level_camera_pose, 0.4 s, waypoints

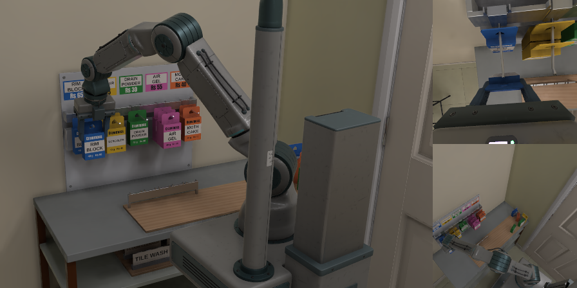R -352 570 1603, -13 97 22, 87 0 50, 63. Base. Camera 818, 1 34 94, 100 -3 0
R412643651487597522587500550063 B500500500

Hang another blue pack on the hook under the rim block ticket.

R408645657487597522587501549061
